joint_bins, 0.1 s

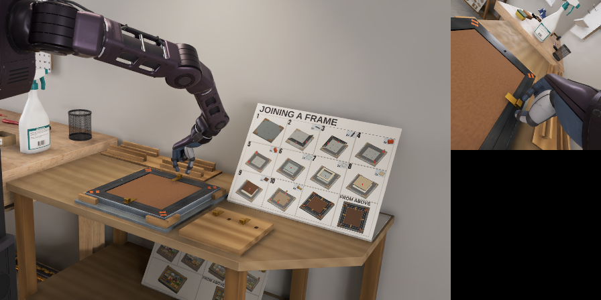R joints 73 42 -126 46 -14 51 70, 516 -288 52, 0 0 -100, 25 97 -1, 13, tips 13 22 104, 13 57 105, 6 38 54, -8 35 49, -18 35 43. Torso joints 830. Base. Camera -907 -792 585, 92 24 -29, 27 -96 6

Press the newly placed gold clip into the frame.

125 127 129 123 129 130 126 49 128 128 129 128 128 128 128 128 129 128 128 129 128 128 128 128 128 128 128
